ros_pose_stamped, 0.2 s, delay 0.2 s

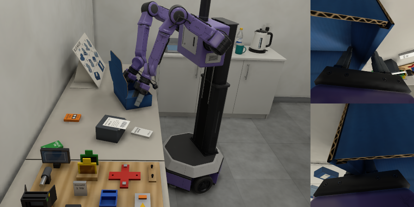R 545 -79 26, 54 -5 -84, -6 99 -10, 20. L 530 167 44, 48 18 -86, -7 98 17, 56. Base. Camera 956 1497 793, -34 -81 -47, -93 36 6
right_pose: {position: {x: 0.5446, y: -0.0795, z: 0.0260}, orientation: {x: -0.045, y: 0.958, z: -0.039, w: 0.282}}
right_gripper: {position: 0.0202}
left_pose: {position: {x: 0.5300, y: 0.1673, z: 0.0440}, orientation: {x: -0.013, y: 0.964, z: 0.091, w: 0.249}}
left_gripper: {position: 0.0564}
base: {forward: 0.0000, left: 0.0000, turn_left: 0.000}

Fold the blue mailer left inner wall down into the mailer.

right_pose: {position: {x: 0.5454, y: -0.0783, z: 0.0183}, orientation: {x: -0.045, y: 0.954, z: -0.042, w: 0.292}}
left_pose: {position: {x: 0.5310, y: 0.1668, z: 0.0378}, orientation: {x: -0.017, y: 0.956, z: 0.068, w: 0.283}}
left_gripper: {position: 0.0558}
